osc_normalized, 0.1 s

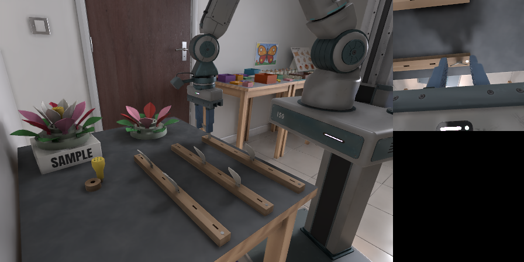R 437 -91 841, -5 -1 -100, 27 -96 0, 36. Base. Camera 700 497 1080, -35 -86 -37, -93 36 2

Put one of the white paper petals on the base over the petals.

[0.000, -0.002, -0.011, 0.000, 0.000, 0.000, 0.34, 0.000, 0.000, 0.000]
